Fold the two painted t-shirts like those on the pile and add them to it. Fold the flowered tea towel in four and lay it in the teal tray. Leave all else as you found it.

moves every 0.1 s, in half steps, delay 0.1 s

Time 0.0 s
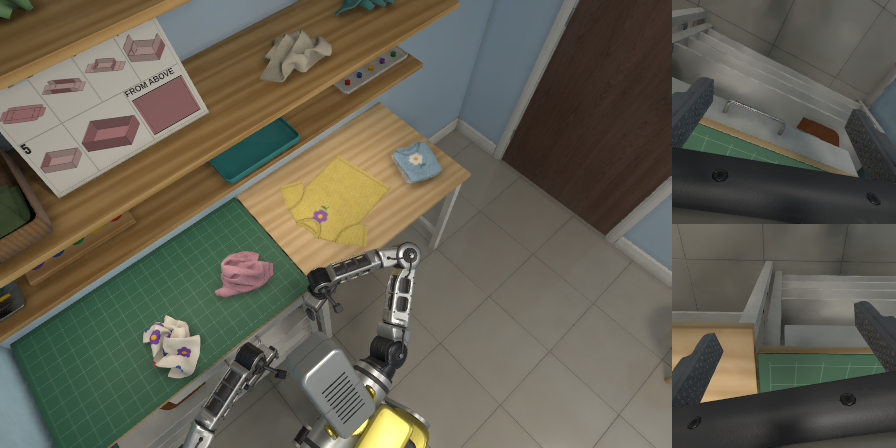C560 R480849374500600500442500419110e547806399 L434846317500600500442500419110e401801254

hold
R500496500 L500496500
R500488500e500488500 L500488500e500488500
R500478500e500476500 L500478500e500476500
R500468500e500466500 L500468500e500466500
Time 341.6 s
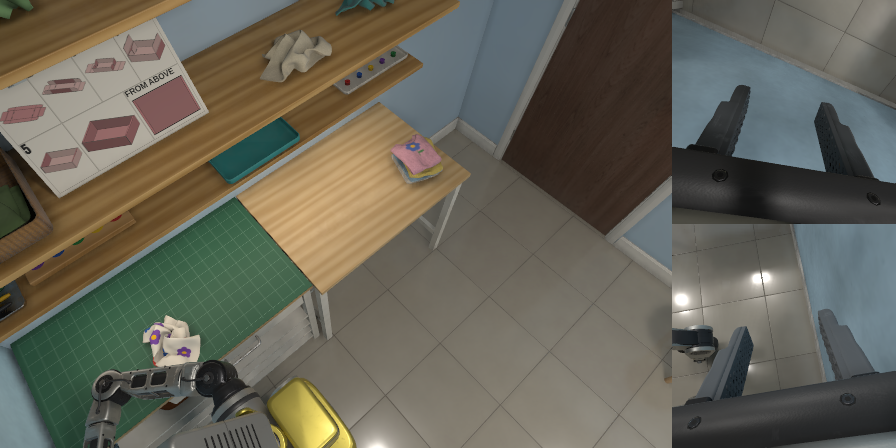C560 R369834198537574444424490436055e340804299 L420829182490600500576508435055e483799144

B500500464
R498500502 B500500458
L498500502 B500500452
B500500446
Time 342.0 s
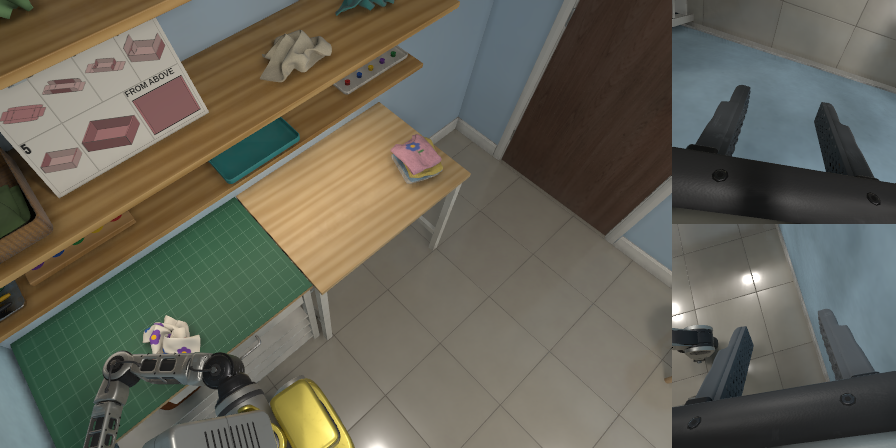C560 R362834209530574440417489446055e344804312 L410829187490600502568508427055e470799142

B500500441
B500500436
B500500432
R500500500500502500500 B500500428
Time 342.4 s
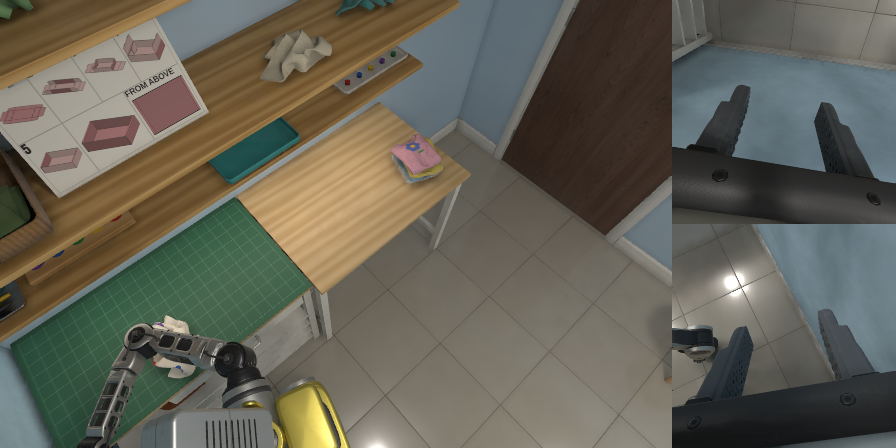C560 R352834228518574435408489462055e353804331 L396829197491600503553508415055e447799142

B500500425
R500500502 B500500422
B500500420
B500500418
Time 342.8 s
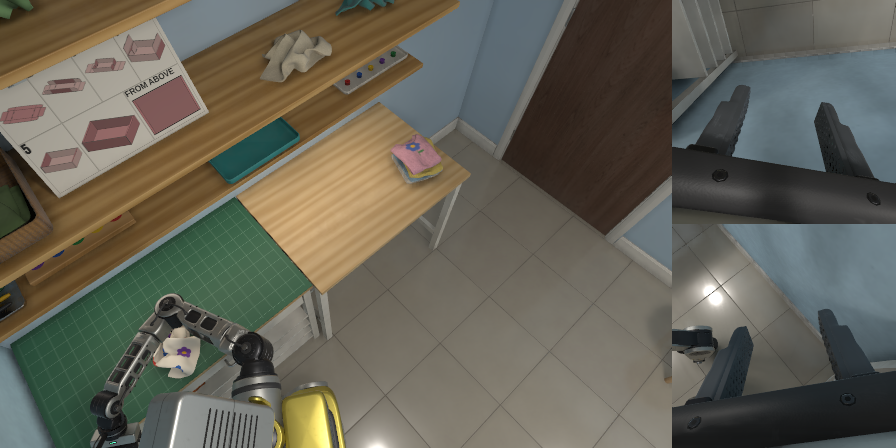C560 R346834254502574433402489485055e370804354 L381829214492600505532508406055e418799148

B500500417
B500500416
B500500416
B500500416
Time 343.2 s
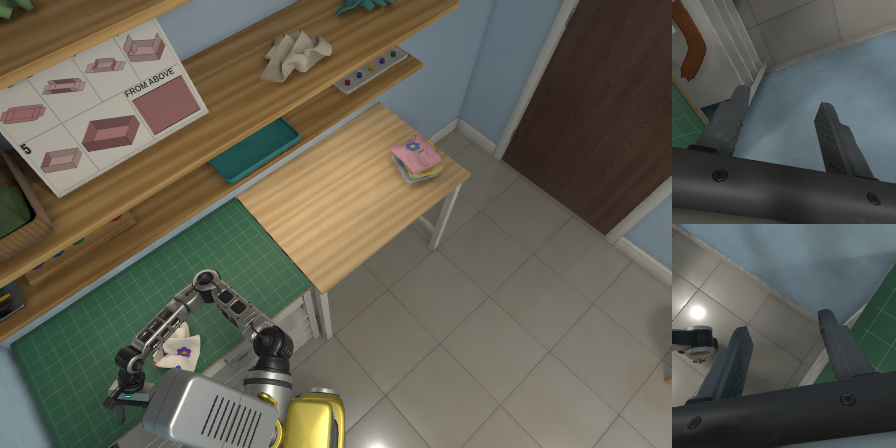C560 R345834279487574434401489507055e394804373 L371829232493600507510508401055e389799162

B500500418
B500500420
B500500422
B500500424
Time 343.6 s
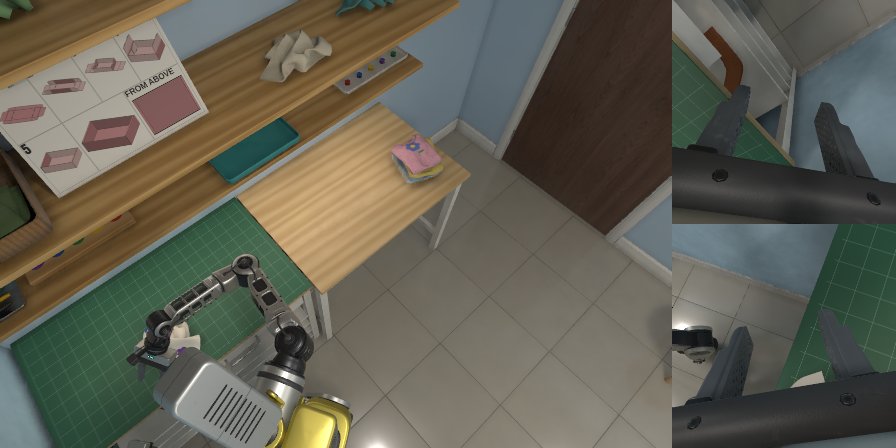C560 R353834310470574440407489534055e422804386 L364829258496600509482508402055e365799183

B500500427
B500500432
R500500498 B500500436
B500500441
